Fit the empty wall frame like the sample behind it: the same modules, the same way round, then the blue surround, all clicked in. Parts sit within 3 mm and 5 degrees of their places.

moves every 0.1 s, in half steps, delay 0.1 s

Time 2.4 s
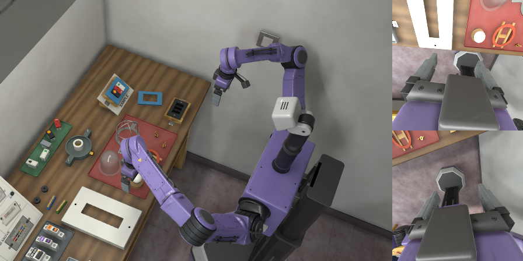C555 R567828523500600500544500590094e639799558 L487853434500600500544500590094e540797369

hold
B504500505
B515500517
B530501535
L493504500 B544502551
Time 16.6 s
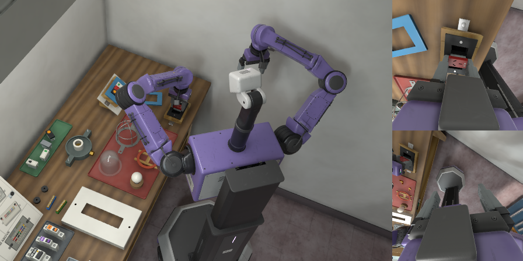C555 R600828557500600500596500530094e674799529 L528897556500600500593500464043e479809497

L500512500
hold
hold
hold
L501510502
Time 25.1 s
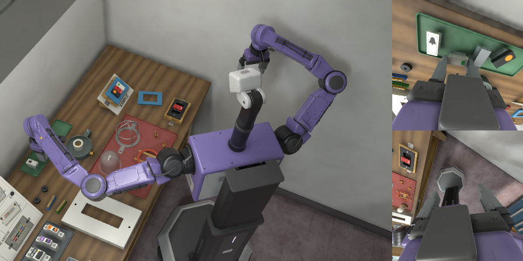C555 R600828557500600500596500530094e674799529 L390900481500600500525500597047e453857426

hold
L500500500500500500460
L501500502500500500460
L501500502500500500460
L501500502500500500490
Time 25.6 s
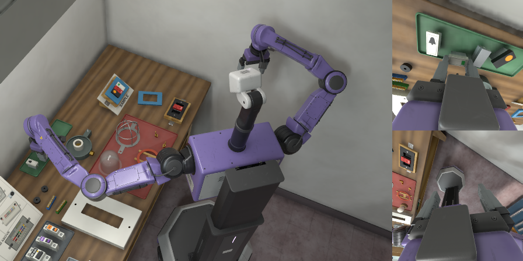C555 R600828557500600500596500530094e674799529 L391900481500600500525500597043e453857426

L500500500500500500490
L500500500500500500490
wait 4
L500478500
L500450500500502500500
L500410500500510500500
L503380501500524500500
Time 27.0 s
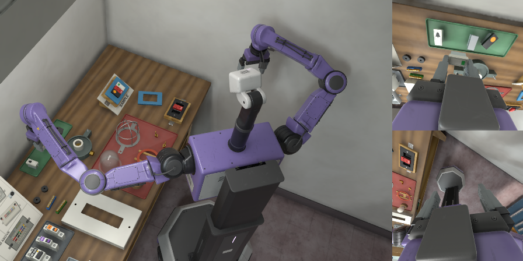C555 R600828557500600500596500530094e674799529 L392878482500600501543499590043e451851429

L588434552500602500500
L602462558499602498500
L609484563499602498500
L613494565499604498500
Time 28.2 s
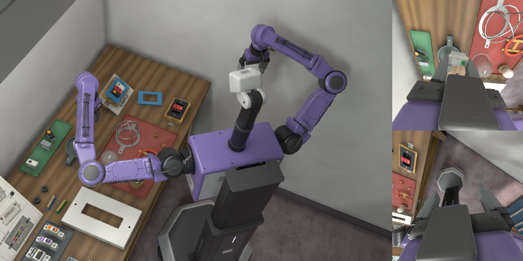C555 R600828557500600500596500530094e674799529 L439864509499600500587500451043e449844434

L616502566502604499500
L616502566502604499500
L616502566499602498500e499456565
L614502567499602498500e502458573
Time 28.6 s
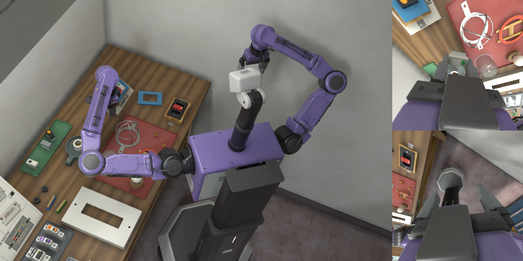C555 R600828557500600500596500530094e674799529 L456864520499600500548500412043e448837441

L616502566499602498500e506458579
L617502567501604497500
L616502566501604497500
L616502566501604497500
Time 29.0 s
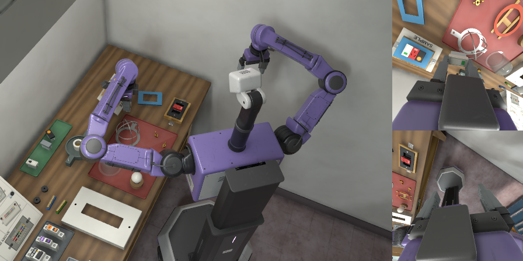C555 R599828557500600500596500530094e674799529 L474864530499600499495499400043e449830453

L616502566502604499500
L614502567502604499500e529482600
L614502567502604499500e534490604
L616502566501602497500e540496607
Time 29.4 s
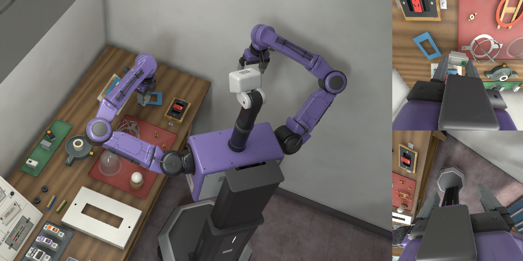C555 R600828557500600500596500530094e674799529 L491864540499600499443499418043e453824468

L616502566501602497500e548500607
L616504566501602497500e554506606
L616510566502604499500e560514604
L613522565502604499500e563528602
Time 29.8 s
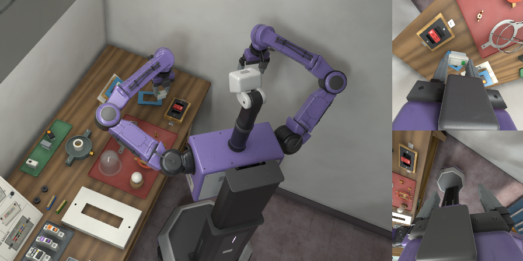C555 R600828557500600500596500530094e674799529 L509864550500600499408499460043e460824485

L606552561502600499500e562548596
L594586554502592499500e554572584
L568612539501572497500e537584562
L541622523502550499500e519588537
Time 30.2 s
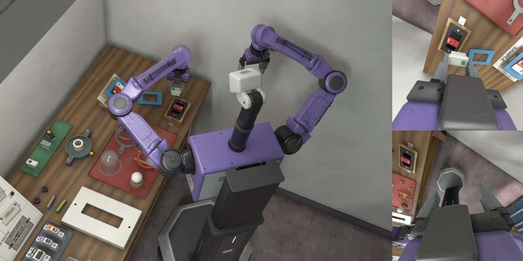C555 R600828557500600500596500530094e674799529 L525870560499600499401499513043e469829500

L519606511502528499500e503576515
L508584502502514499500
L504550500
hold
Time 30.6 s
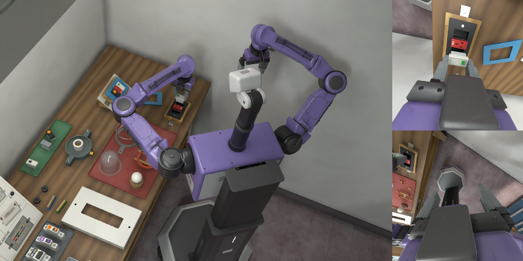C555 R599828557500600500596500530094e674799529 L530887563500600500406500535043e471841505

hold
hold
hold
hold
L499504503
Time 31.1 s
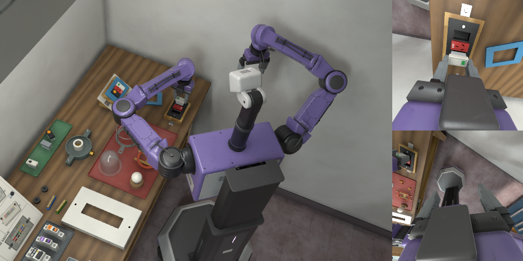C555 R600828557500600500596500530094e675799529 L531890563500600500406500535043e471843504

L500506504
L500510504
L501512502
L500514500
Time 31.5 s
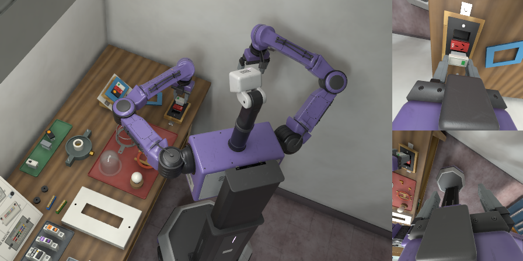C555 R600828557500600500596500530094e675799529 L531891564500600500406500535043e471844505

L500516500
L500514500
L500514500
L500514500
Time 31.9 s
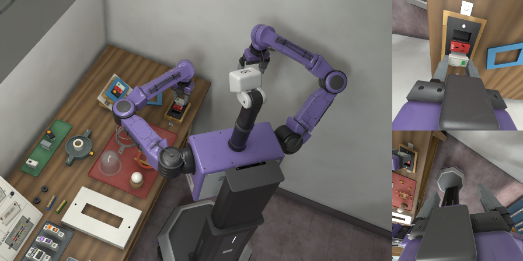C555 R600828557500600500596500530094e675799529 L531893564500600500406500535043e471845505

L500514500
L500514500
L500518500
L501518502
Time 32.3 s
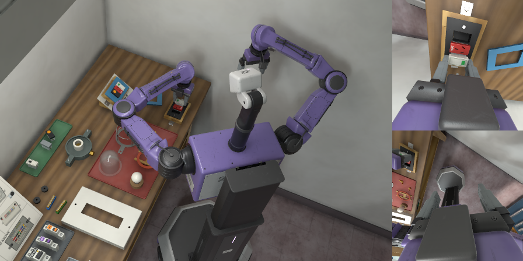C555 R600828557500600500596500530094e675799529 L531895564500600500406500535043e471846505

L501516502
L501514502
L501512502
hold
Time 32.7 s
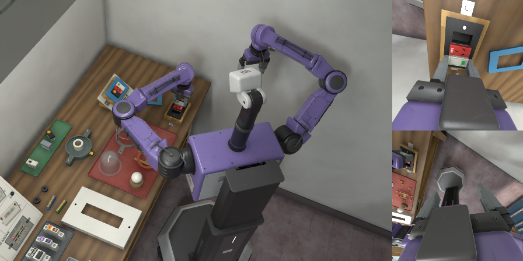C555 R600828557500600500596500530094e675799529 L531898564500600500406500535043e471847505

hold
L501502502
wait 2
L500510500
L500516500
L500522500
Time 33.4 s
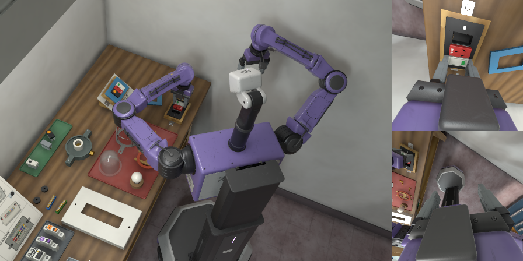C555 R600828557500600500596500530094e675799529 L531899564500600500406500535043e471848505

L500526500
Le499520498
hold
L501518502
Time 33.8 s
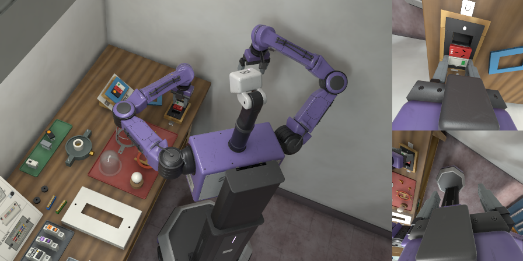C555 R600828556500600500596500530094e675799529 L531899563500600500406500535043e471848505

L501512502
L501506502
L501500502
L501498502
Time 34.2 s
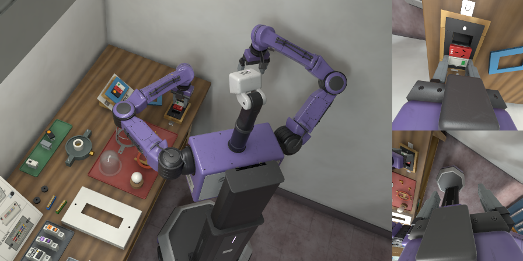C555 R600828557500600500596500530094e674799529 L531899563500600500406500535043e471848505

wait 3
L501496502
hold
hold
L501496502500500500514
hold
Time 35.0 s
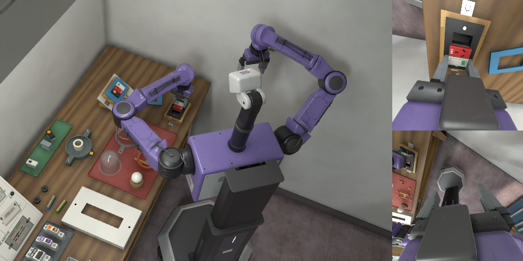C555 R599828557500600500596500530094e674799529 L531899563500600500406500535043e471848505

hold
L500500500
hold
hold
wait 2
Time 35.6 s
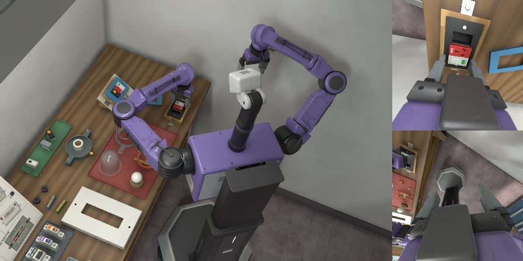C555 R600828557500600500596500530094e674799529 L531898564500600500406500535057e471848505

L500478500
L499452498500498500500
L494416499500490500500e498450497
L487390494500476500504e494434490
L467380486500452500500e484422475
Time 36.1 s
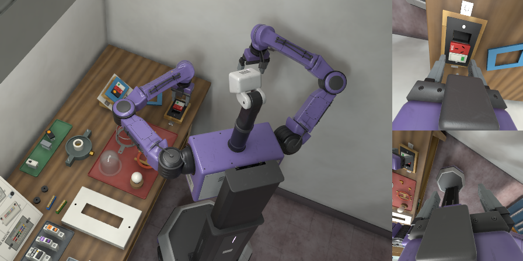C555 R600828557500600500596500530094e674799529 L531893564500600500406500534057e471844505

L441384474500430500503e468420454
L411412462500414500500
L390440452500406500504
L375470447500402500500
